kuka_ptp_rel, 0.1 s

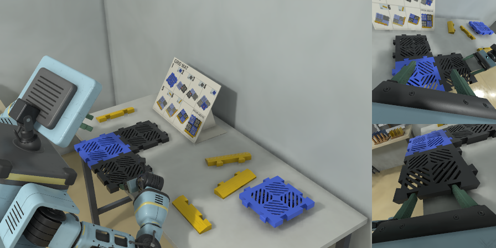R joints 80 18 -61 91 -96 53 -39, 511 92 816, 1 85 -53, 100 -2 -1, 88. L joints 12 68 36 134 -102 60 8, 467 368 987, 74 -35 -57, -43 -90 0, 88. Torso joints 353. Base. Camera -112 -1285 1978, 47 72 -51, 83 -56 -3

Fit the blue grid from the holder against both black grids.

R: PTP_REL {A1 0.03, A2 0.21, A3 0.10, A4 0.30, A5 0.05, A6 0.12, A7 0.14}
